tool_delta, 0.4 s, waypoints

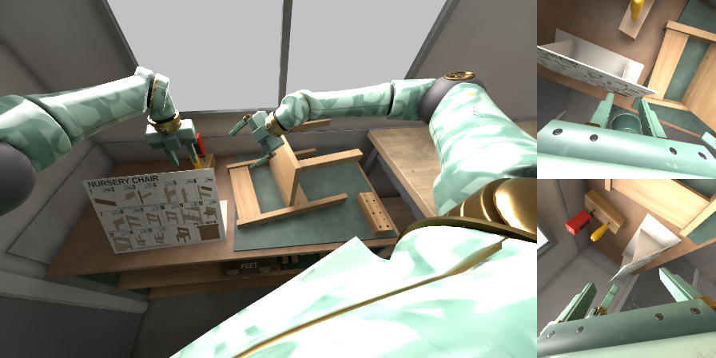R -78 373 433, -75 67 1, 53 60 -59, 110. L -255 383 396, -1 100 2, 96 1 28, 44. Base. Head -29 50. Camera 715, 0 77 64, 100 0 0

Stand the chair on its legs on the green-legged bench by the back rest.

R543543567473520461501 L501500500500500500500 B500500500
